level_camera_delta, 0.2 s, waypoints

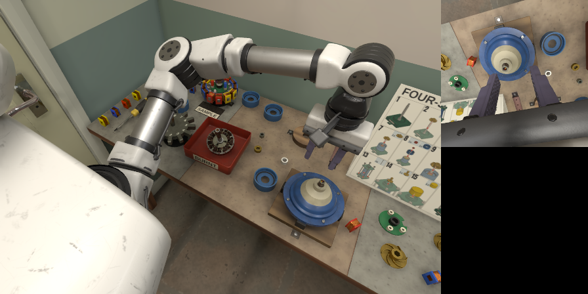R 222 446 332, -1 100 0, -84 -1 54, 44. Base. Camera 1499, 0 77 63, 100 1 0

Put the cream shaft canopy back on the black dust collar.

done
